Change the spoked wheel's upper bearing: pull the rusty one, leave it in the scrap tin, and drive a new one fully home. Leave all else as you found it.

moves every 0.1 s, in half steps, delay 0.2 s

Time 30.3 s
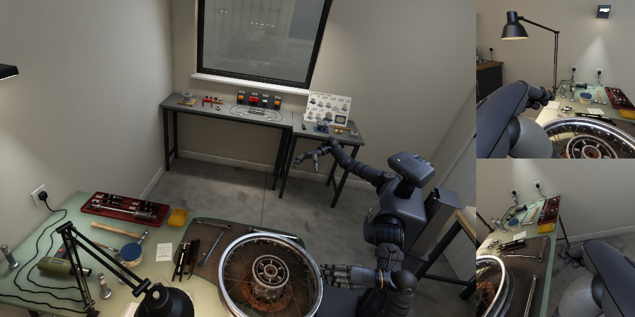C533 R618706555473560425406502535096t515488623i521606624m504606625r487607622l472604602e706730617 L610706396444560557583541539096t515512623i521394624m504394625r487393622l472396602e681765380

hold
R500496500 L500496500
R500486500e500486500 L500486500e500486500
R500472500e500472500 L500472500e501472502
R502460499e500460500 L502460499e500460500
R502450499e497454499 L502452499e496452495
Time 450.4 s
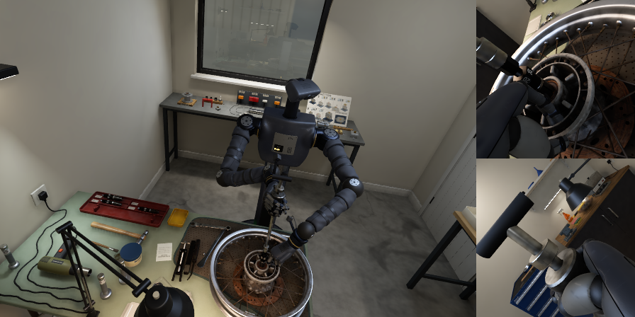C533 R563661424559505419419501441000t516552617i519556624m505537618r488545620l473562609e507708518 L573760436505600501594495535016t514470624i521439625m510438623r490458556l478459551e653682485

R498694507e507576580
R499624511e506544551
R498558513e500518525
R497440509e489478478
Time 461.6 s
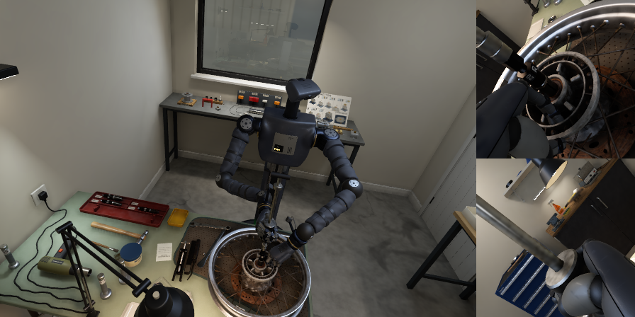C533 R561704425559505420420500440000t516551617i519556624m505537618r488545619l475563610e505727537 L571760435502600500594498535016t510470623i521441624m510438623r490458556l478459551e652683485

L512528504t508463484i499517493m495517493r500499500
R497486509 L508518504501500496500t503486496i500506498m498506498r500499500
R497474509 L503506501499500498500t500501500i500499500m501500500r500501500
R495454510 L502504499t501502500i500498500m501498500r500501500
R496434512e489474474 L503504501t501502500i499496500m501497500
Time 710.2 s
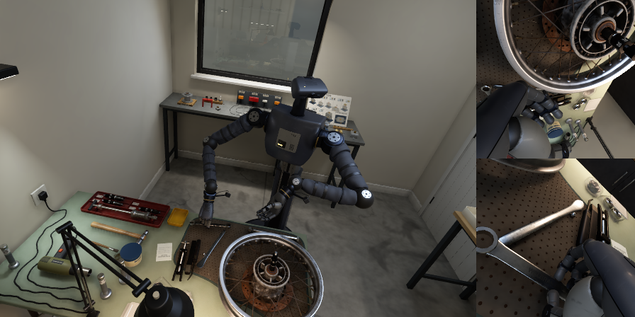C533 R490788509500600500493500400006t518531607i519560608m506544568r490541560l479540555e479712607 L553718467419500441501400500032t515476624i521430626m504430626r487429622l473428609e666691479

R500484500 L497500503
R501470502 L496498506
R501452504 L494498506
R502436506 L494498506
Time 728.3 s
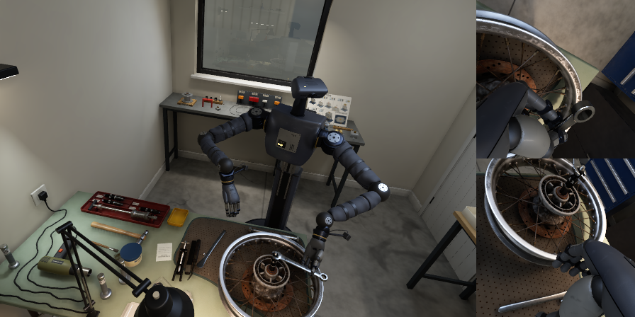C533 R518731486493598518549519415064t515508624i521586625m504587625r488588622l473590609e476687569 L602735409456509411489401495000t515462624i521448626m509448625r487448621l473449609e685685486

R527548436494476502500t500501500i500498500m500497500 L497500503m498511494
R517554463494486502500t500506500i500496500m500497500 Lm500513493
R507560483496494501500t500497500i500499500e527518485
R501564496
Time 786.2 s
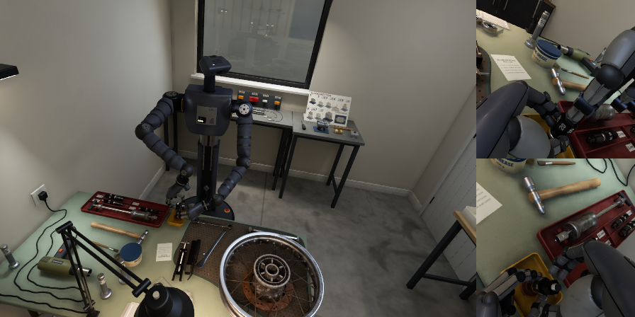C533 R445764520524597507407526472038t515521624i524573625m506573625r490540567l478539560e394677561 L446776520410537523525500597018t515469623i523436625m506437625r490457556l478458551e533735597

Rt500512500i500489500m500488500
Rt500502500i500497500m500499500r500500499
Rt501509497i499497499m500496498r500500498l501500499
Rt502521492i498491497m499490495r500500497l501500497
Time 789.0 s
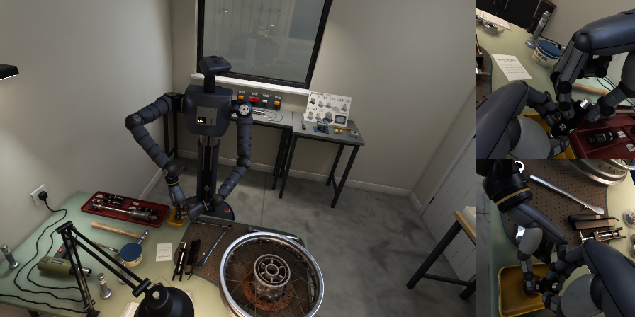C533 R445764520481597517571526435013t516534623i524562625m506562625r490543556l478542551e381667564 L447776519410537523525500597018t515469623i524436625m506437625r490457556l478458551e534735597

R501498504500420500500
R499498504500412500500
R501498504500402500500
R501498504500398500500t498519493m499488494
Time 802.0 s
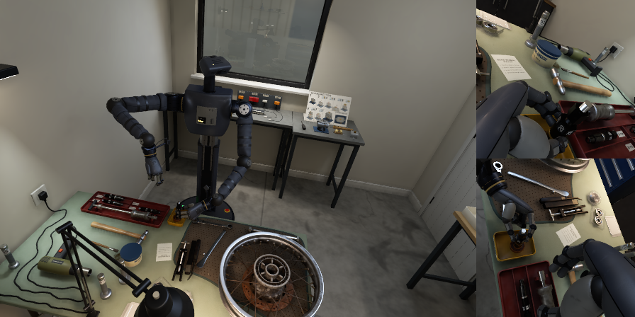C533 R414728530487597522551525418047t515516624i524577625m506578625r490540566l479539560e348657590 L446775520410537524525500597018t512469623i524437625m507436625r490457556l478458551e534735597

R483488506500530500500 L500486500
R492496503500514500500 L502486499
L500486500
L500488500
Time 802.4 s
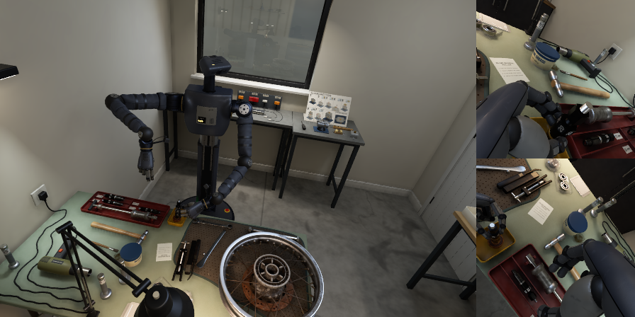C533 R407724532496597525516525405047t515516624i524577625m506578625r490540566l479539560e344654595 L446773520410537523525500597017t512469623i524437625m508436625r490457556l478458551e536734596

L500490500t509464483
hold
L500496500
hold
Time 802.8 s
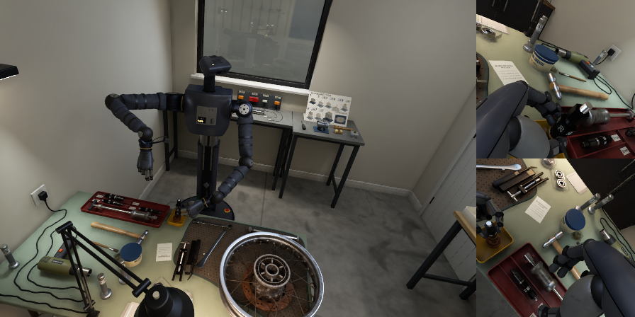C533 R407724532496597525514526404047t515516624i524577625m506578625r490540566l479539560e344654595 L446770519410537524525500597018t513469623i524437625m508436625r490457556l478458551e537734596

hold
hold
R501496502497508497500 L501488502
R501494502493516492500 L501476502
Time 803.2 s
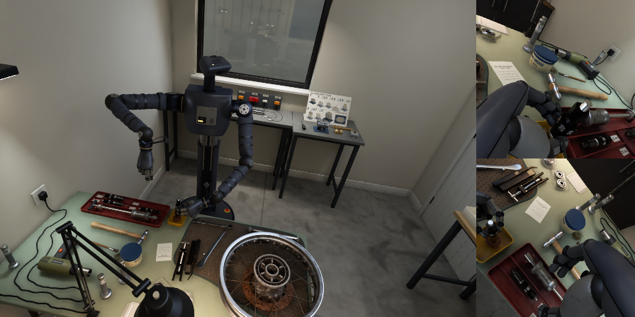C533 R407724532496597525515526404047t515516624i524577625m506578625r490540566l479539560e344654595 L446770519410537524525500597018t514469624i524437625m508436625r490457556l478458551e538734596

R503490503486524484500 L500460500e530484488
R506488504480534477500 L500444500
R506486506475544470500 L502428499t508463482
R509484508472552467500 L501422502
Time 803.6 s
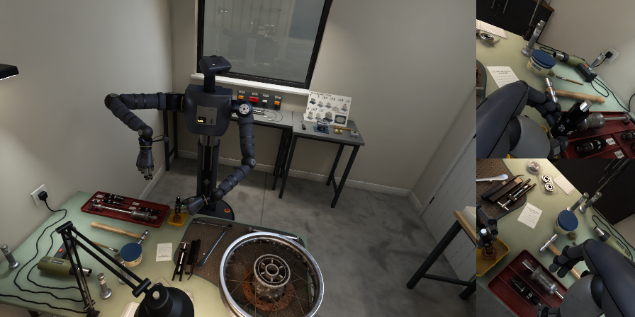C533 R408722532508598517502517401047t515516624i524577625m506578625r490540566l479539560e342655598 L446764519410537523525500597018t514469624i524437625m508436625r490457556l478458551e541732595

R511482509470554466500 L501426502
R513484506469554464500 L501436502
R511486507471554463500 L500454500
R513486506472554465500 L500472500
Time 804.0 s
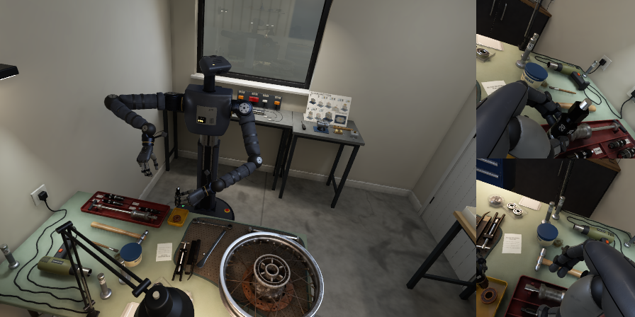C533 R411719532533593488466500406047t515516624i524577625m506578625r490540566l479539560e337660607 L446748520410537523525500597018t515469624i524437625m508437625r490457556l478458551e550726590

R515486506470554466500e513524475 L502486499
R516486505469554464500e520524460
R516488505472548467500
R514490504477540474500e527540455
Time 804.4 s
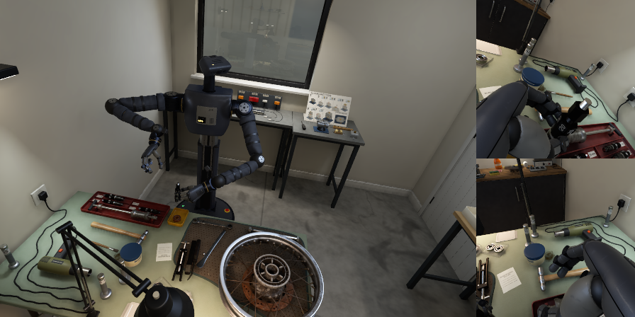C533 R414715532544576452430494428047t515516624i524577625m506578625r490540566l479539560e338666606 L446742519410537523525500597018t515469624i524437625m508437625r490457556l478458551e553723587

R509494503483530480500e522546470
R505496503490518489500e515542487
R503498501496508495500 Lt508463482m497518491
hold
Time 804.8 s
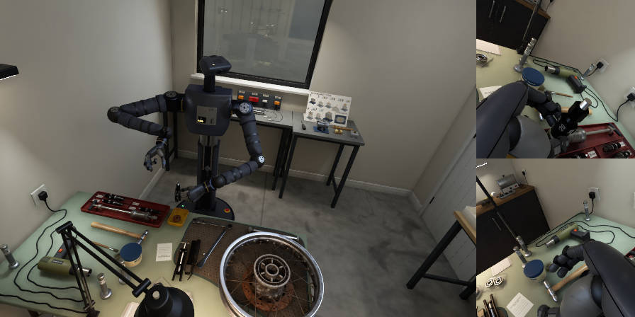C533 R416712532540559429413499450047t515516624i524577625m506578625r490540566l479539560e343674598 L446742519410537523525500597018t515469624i524437625m508437625r490457556l478458551e553723587

hold
R500500500500500500500 Lm501514494
hold
Re501520508
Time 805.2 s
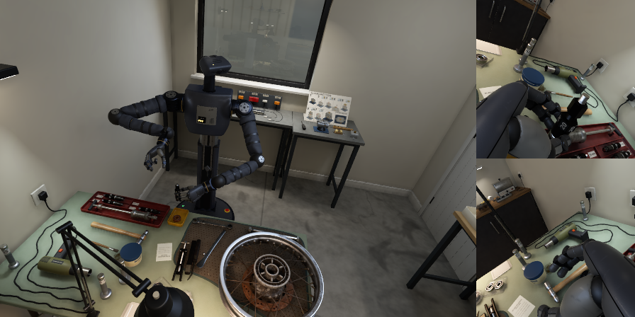C533 R416712532539557428412500452047t515516624i524577625m506578625r490540566l479539560e344677597 L446742519410537523525500597017t518470624i523436625m504439624r490457556l478458551e553723587

Re500542519 Lt503463482
Re501550523
Re505550522
Re508552523
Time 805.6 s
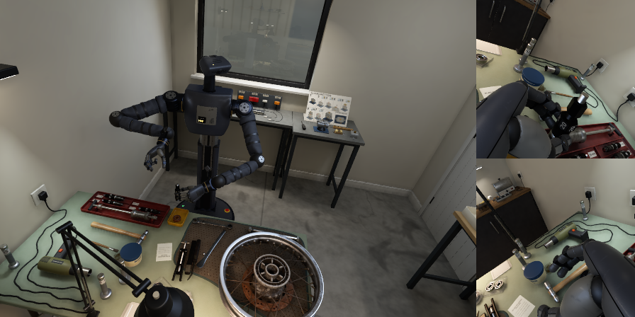C533 R416712532539557428412500452047t515516624i524577625m506578625r490540566l479539560e344682599 L446742519410537523525500597017t519470624i524436625m506439624r490457556l478458551e553723587

Re510552524
Re512554523 Lt502463482
Re515556525
Re519556525
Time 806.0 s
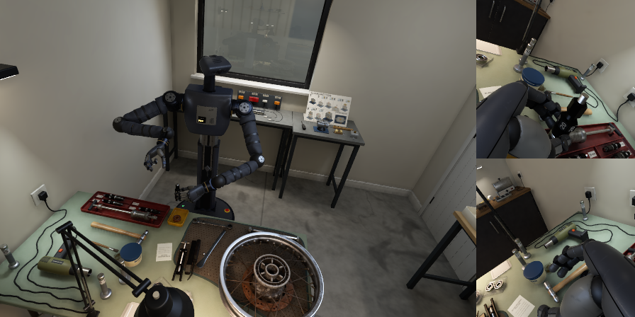C533 R416712532539558428412500452047t515516624i524577625m506578625r490540566l479539560e345693604 L446742519410537523525500597017t518470624i524436625m506439624r490457556l478458551e553723587

Re524558528
Re528560529
Re533562531
Re540564531
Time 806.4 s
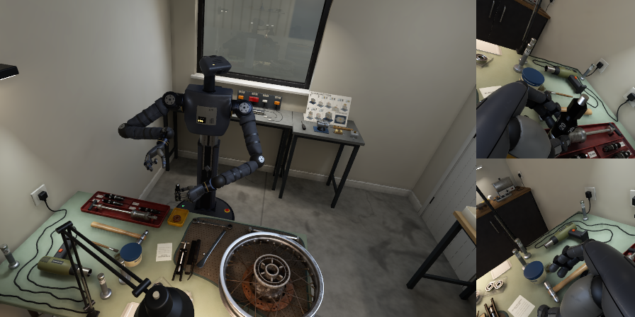C533 R416712532539558428412500452047t515516624i524577625m506578625r490540566l479539560e349705610 L446742519410537523525500597017t517470624i524436625m506438625r490457556l478458551e553723587

Re546564531 Lt502463482
R503498501e553564533
R503498501e559562533
R501500502e546542525
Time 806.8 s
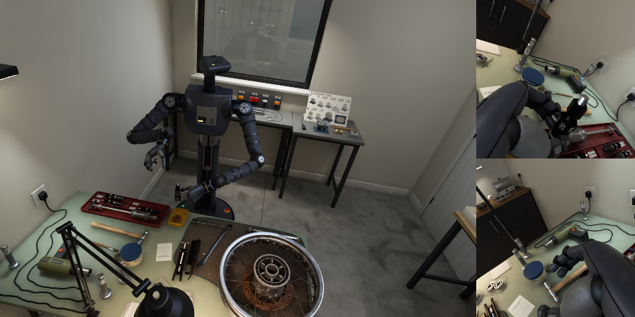C533 R416712532539558428412500452047t515516624i524577625m506578625r490540566l479539560e358719617 L446742519410537524525500597017t516469624i524436625m506438625r490457556l478458551e553723587

Re520518510 Lt504464483m500516492
R500500500
hold
hold
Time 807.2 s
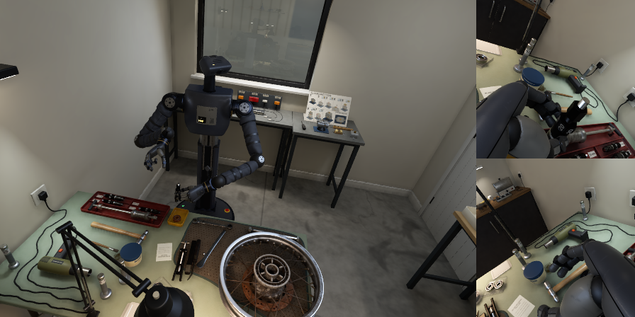C533 R416712532539557428412500452047t515516624i524577625m506578625r490540566l479539560e367728622 L446742519410537523525500597017t514469623i524436625m506437625r490457556l478458551e553723587

B500500499
B500500494
B500500484
B500500471
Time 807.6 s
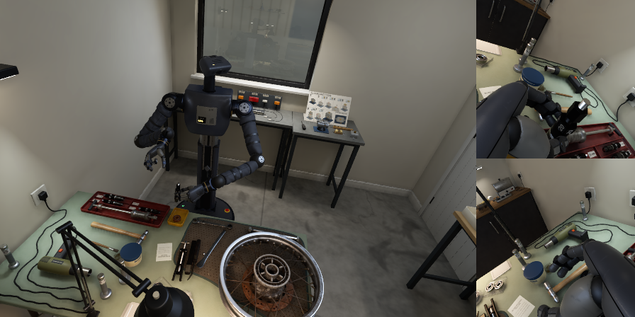C533 R416712532539557428412500453047t515516624i524577625m506578625r490540566l479539560e367728622 L446742519410537524526500597017t514469623i524437625m507437625r490457556l478458551e553723587

R496500501 L496500501 B500500459
L494500502 B500500448
B500500440
R499500503 L499498503t506464483m498517492 B500500434
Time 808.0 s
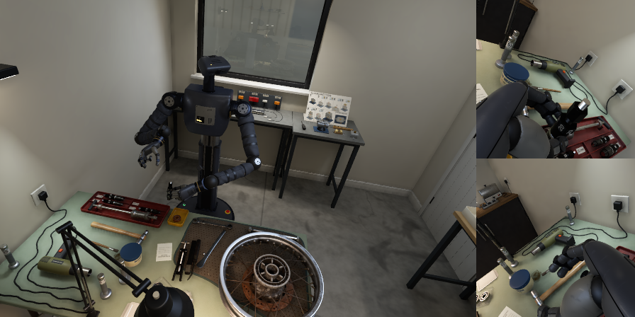C533 R404712538531557424408500462047t515516624i524577625m506578625r490540566l479539560e364728630 L433742522413537532535500594017t514469623i524437625m507437625r490457556l478458551e547723581

B500500429
B500500426
R501498502 B500500425
B500500427
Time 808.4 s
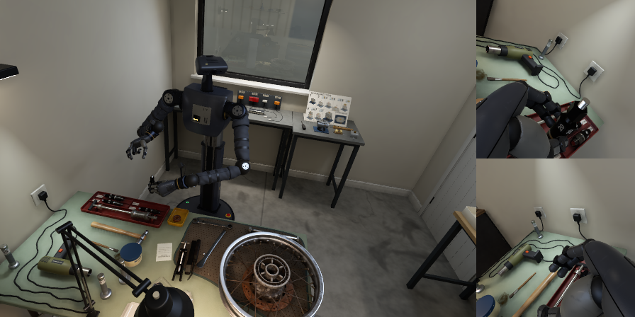C533 R384712552517557420402500479047t515516624i524577625m506578625r490540566l479539560e361728652 L409742532420537548551500586017t514469623i524436625m505437625r490457556l478458551e531723567

B500500431
B500500436
B500500444
B500500453
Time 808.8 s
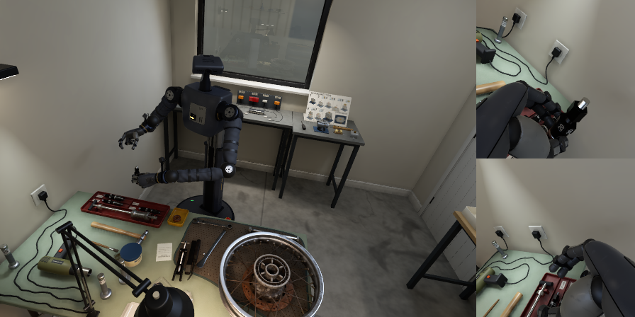C533 R361712577497557418400500504047t515516624i524577625m506578625r490540566l479539560e363728677 L380742551435537566571500570017t514469623i523436625m504437625r490457556l478458551e509723556

B500500464
B500500475
R501500497 L503498497 B500500488
R503500497
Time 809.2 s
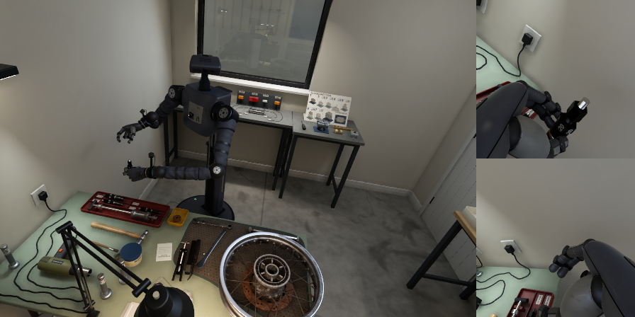C533 R351712593486557419401500517047t515516624i524577625m506578625r490540566l479539560e368728693 L367742564444537574580500560017t514469623i523436625m504437625r490457556l478458551e494723551

hold
hold
hold
hold
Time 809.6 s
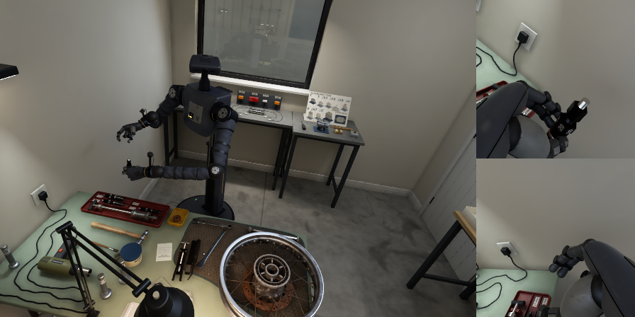C533 R351712594485557419402500518047t515516624i524577625m506578625r490540566l479539560e369728694 L366742565445537575581500559017t514469623i523436625m504437625r490457556l478458551e492723550

L504502492499498496500
L511504484496496493500
L520508470492494488500
L526512458489490480500
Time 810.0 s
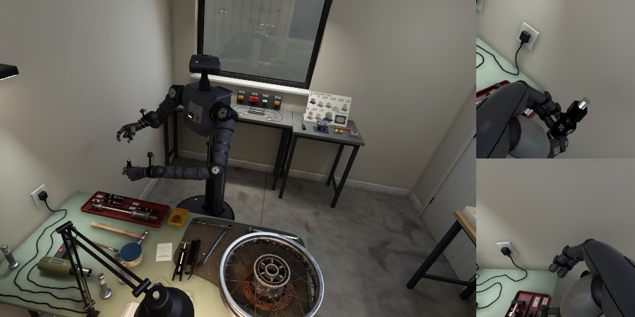C533 R351712594485557419402500518047t515516624i524577625m506578625r490540566l479539560e369728694 L366743563445539574580499560017t514469623i523436625m504437625r490457556l478458551e492723550

L531516448485488475500
L535520440482486472500
L537520439482484470500
L535520446484484470500
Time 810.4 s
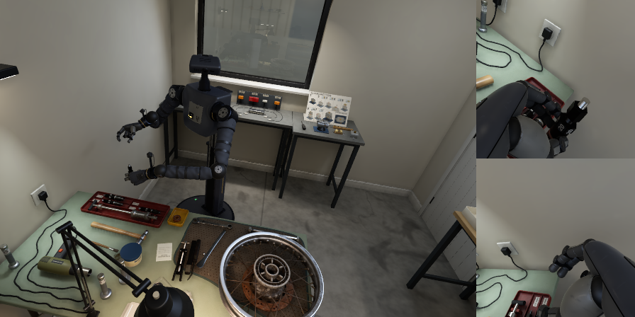C533 R351712594485557419402500518047t515516624i524577625m506578625r490540566l479539560e369728694 L373747553447554565574493566017t514469623i523436625m504437625r490457556l478458551e496718545

L532518458481482468500
L529514473480482466500
L525510487480482465500
L521510499479482463500
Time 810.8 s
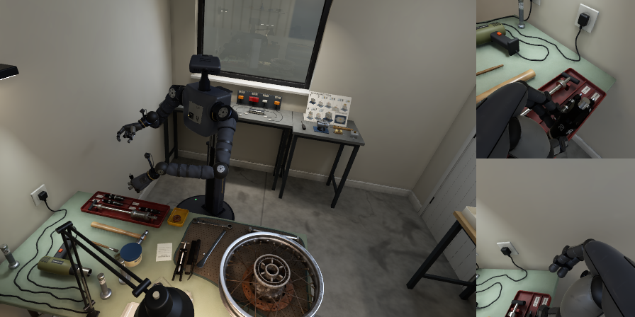C533 R351712593485557419402500518047t515516624i524577625m506578625r490540566l479539560e369728694 L381752542455574549562487577017t514469623i523436625m504437625r490457556l478458551e499716543

L520510504477482463500
L520508504477482463500
L519510506479482463500
L519512506479482463500e446488503
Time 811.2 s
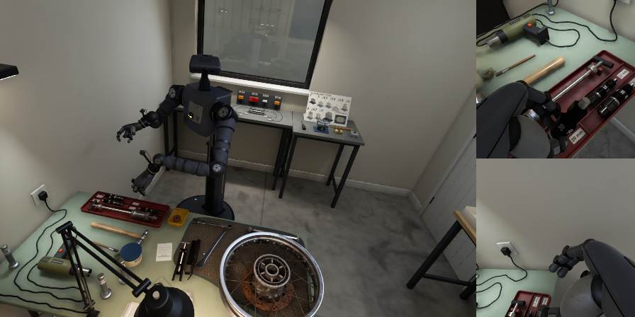C533 R351712594485557419402500518047t515516624i524577625m506578625r490540566l479539560e369728694 L386755540472591530546485588017t514469623i523436625m504437625r490457556l478458551e494715542

L521512506479482463500e442488504
L521510506479482463500e441492511
L519514506479482463500e442494515
L518516504480484466500
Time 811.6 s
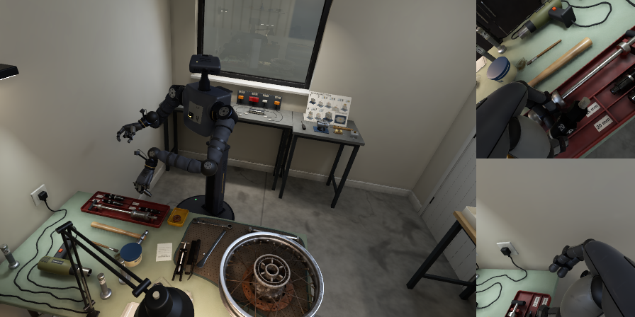C533 R351712594485557419402500518047t515516624i524577625m506578625r490540566l479539560e369728694 L392758540495599512528490595017t514469623i523436625m504437625r490457556l478458551e483713543

L516522503485486473500
L513530502489490480500
L513540500494494487500
L513544500
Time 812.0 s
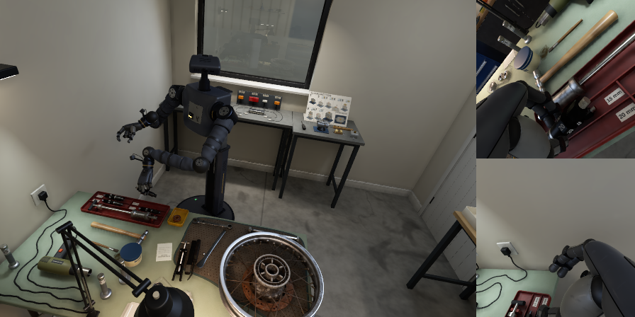C533 R351712594485557419402500518047t515516624i524577625m506578625r490540566l479539560e369728694 L396763540517599499515498599017t514469623i523436625m504437625r490457556l478458551e472712547

L509540501499500498500
L506532500
L504522501
L502514499
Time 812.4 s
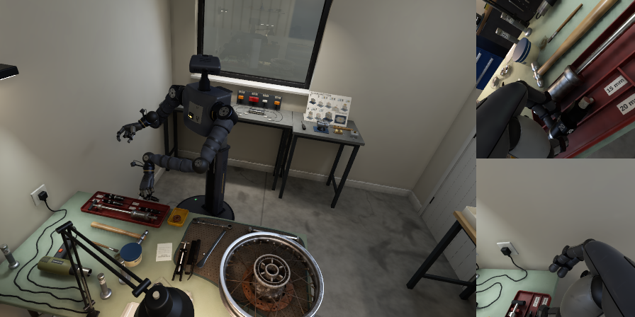C533 R351712594485557419402500518047t515516624i524577625m506578625r490540566l479539560e369728694 L399772540522598498513499599017t514469623i523436625m504437625r490457556l478458551e471715550

L502506499
hold
hold
hold
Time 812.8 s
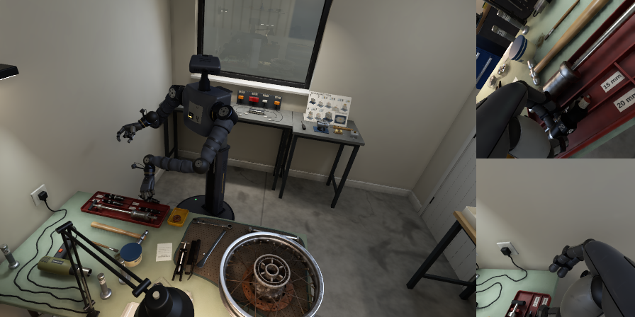C533 R351712594485557419402500518047t515516624i524577625m506578625r490540566l479539560e369728694 L399775539522598498514499599017t514469623i523436625m504437625r490457556l478458551e471717551

L500502500i497521492
L500506500
L501514502
L501520502
L500524500
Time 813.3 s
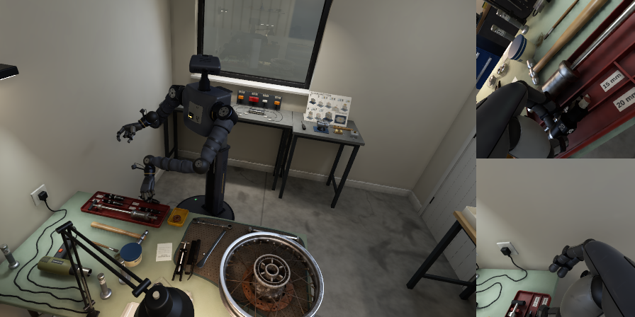C533 R351712594485557419402500518047t515516624i524577625m506578625r490540566l479539560e369728694 L399776539522598498514499599017t514469623i523436625m504437625r490457556l478458551e471717551

L498522501
L498518501499500498500e493498504
L498514501
L500510500
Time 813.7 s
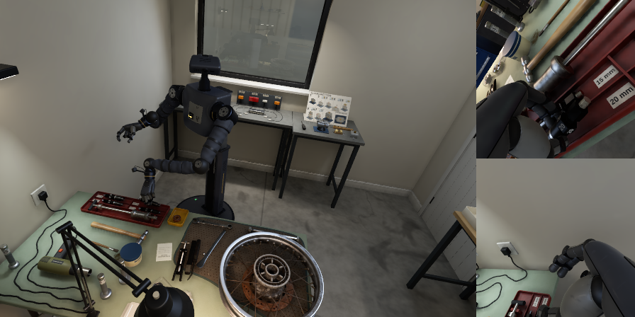C533 R351712594485557419402500518047t515516624i524577625m506578625r490540566l479539560e369728694 L399782540522598498514499599017t514469624i523436625m504437625r490457556l478458551e471718553

L500508500499500498500
L500506500
hold
L502506499
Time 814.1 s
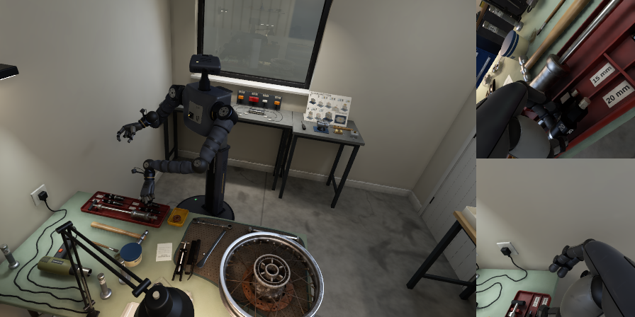C533 R351712594485557419402500518047t515516624i524577625m506578625r490540566l479539560e369728694 L399783540524597497514499599017t514469623i523436625m504437625r490457556l478458551e469718554

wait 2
L501502497
L501500497
L501500497
Lt504472489i498516494m501512495
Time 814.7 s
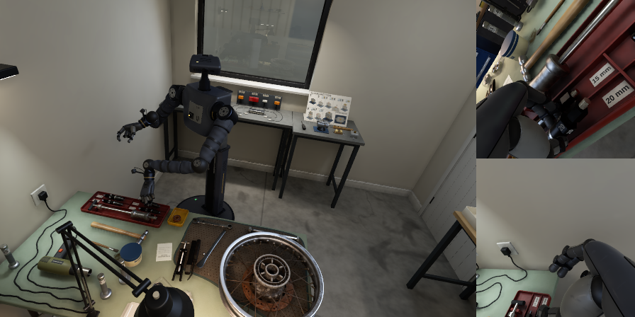C533 R351712594485557419402500518047t515516624i524577625m506578625r490540566l479539560e369728694 L399783540524597498514499599017t514469623i523436625m504437625r490457556l478458551e469718554

Lt501490497i499506498m501504498
Lt500501500i500499500m500499500
Lt500502500i500498500m499498500
Lt500503500i500497500m499497500
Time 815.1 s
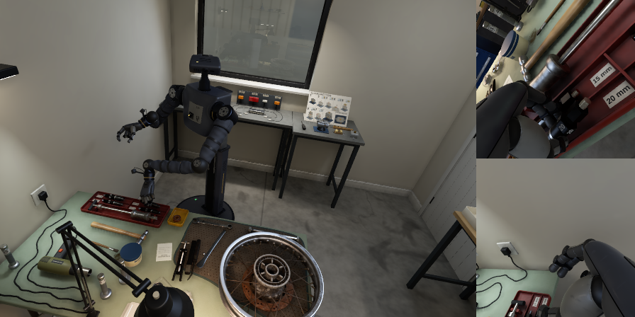C533 R351712594485557419402500518047t515516624i524577625m506578625r490540566l479539560e369728694 L399783539524597498514499599018t514470624i523436625m505437625r490457556l478458551e469718554

Lt500504500i500497500m499496500
Lt500506500m501497500r500502503l501502502
Lt501506501m502498500r500503504l500501503
Lt501503501r500501505l501502506
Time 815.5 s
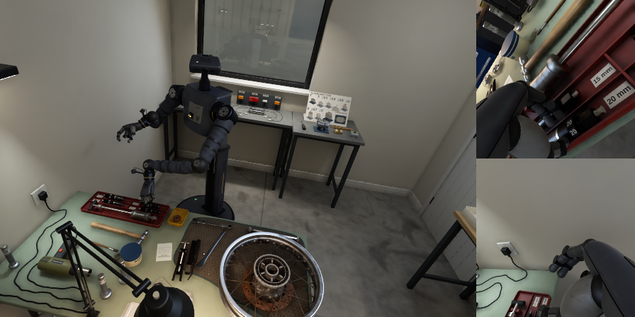C533 R351712594485557419402500518047t515516624i524577625m506578625r490540566l479539560e369728694 L399783539524597497513499599023t514471623i523433625m504434625r490457556l478458551e469718554

Lt501500501r500501503l500501504
Lr500500502
L500498500r500500502l500500502
L500494500r500500502
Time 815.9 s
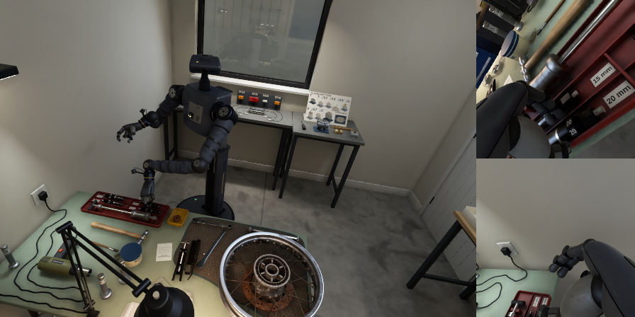C533 R351712594485557419402500518047t515516624i524577625m506578625r490540566l479539560e369728694 L399783539524597497514499599031t515477624i524431625m506431625r490459560l479460555e469718554

L500490500r500500502
L502484499r500500502l500500502
L502474499r500500502
L500464500t500504500i500496500m501496500r500500502
